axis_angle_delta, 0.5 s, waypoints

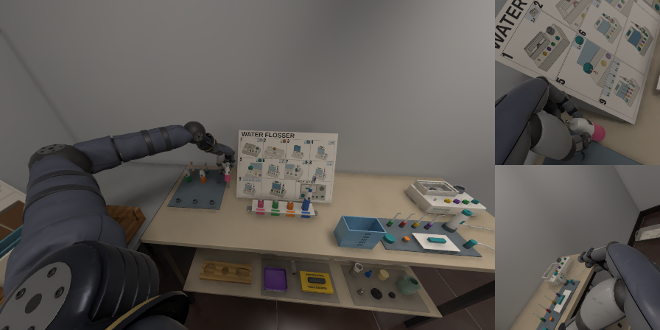R 338 -470 290, 71 67 -21, 69 -72 3, 96, tips 15 -12 123, 21 106 124, 4 106 125, -13 107 122, -28 104 102. L 526 449 139, -1 0 -100, -98 21 1, 7, tips 15 -32 124, 16 -64 125, 6 -44 63, -10 -42 56, -22 -41 52. Base. Head 36 36. Camera 121 51 567, 66 47 -59, 58 -81 0

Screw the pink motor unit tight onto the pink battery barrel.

right position: 0.0 0.0 0.0
left position: -0.3 -5.4 1.5; rotation: 0.00 0.00 1.00 43.1; gripper: 0.0; thumb: 0.2 -1.8 -0.6; index: 0.2 1.6 -0.5; middle: 0.0 -0.1 -0.1; ring: 0.0 -0.2 -0.1; little: 0.0 -0.1 -0.1
base: 0.0 0.0 0.0
head: -0.9 0.0
